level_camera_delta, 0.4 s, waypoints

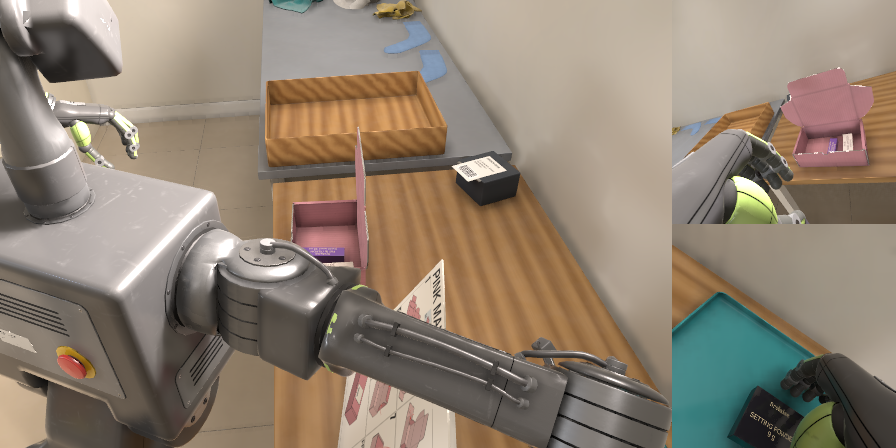R 367 829 434, 0 100 0, 100 0 -5, 75, tips 15 2 124, 21 92 126, 4 91 126, -12 92 121, -27 94 108. L -416 533 877, 35 93 -9, -81 25 -53, 31, tips 15 -24 125, 21 -70 125, 4 -69 125, -13 -70 122, -27 -72 109. Base. Camera 1639, -2 62 78, 100 3 0

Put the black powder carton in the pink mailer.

R500506500500500500491t500507500i500495500m500494500r500494500l500495502 L500500500500500500499t500501499i500500500m500500500r500500500l500500500 B500500500
